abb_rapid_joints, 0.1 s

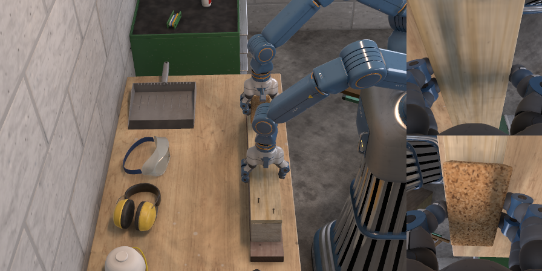R joints -35 58 -22 81 3 49 21, 524 35 195, 0 5 -100, 100 -2 0, 57, tips 0 -40 116, 15 40 118, -15 40 117. L joints 15 47 4 91 -34 43 13, 520 273 133, 0 0 -100, -100 0 0, 83, tips 0 51 116, 16 -54 117, -15 -55 117. Torso joints 335. Camera 597 1490 1426, 6 -73 -68, -100 -3 -5
T_ROB_R: MoveAbsJ [-35.2,58.3,-22.0,81.2,3.3,49.4,20.7], vmax, fine, tool0;
T_ROB_R: g_MoveTo 57.2;
T_ROB_R: Set_thumb [0.0,-40.2,116.1];
T_ROB_R: Set_index [15.5,39.7,117.6];
T_ROB_R: Set_middle [-15.1,39.5,117.3];
T_ROB_L: MoveAbsJ [15.1,46.8,4.3,91.0,-34.0,43.1,13.3], vmax, fine, tool0;
T_ROB_L: g_MoveTo 83.4;
T_ROB_L: Set_thumb [0.0,51.5,115.8];
T_ROB_L: Set_index [15.5,-54.4,117.3];
T_ROB_L: Set_middle [-15.1,-54.5,117.2];
Set_torso [334.6];

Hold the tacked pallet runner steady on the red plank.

T_ROB_R: MoveAbsJ [-35.1,60.7,-20.9,81.1,3.7,47.1,20.6], vmax, fine, tool0;
T_ROB_R: g_MoveTo 42.5;
T_ROB_R: Set_thumb [0.0,-31.9,114.6];
T_ROB_R: Set_index [15.5,32.3,116.5];
T_ROB_R: Set_middle [-15.1,33.5,116.3];
T_ROB_L: MoveAbsJ [15.1,46.7,4.2,91.2,-34.1,43.0,13.4], vmax, fine, tool0;
T_ROB_L: g_MoveTo 69.0;
T_ROB_L: Set_thumb [0.0,44.9,115.9];
T_ROB_L: Set_index [15.5,-47.2,117.9];
T_ROB_L: Set_middle [-15.2,-47.1,117.4];
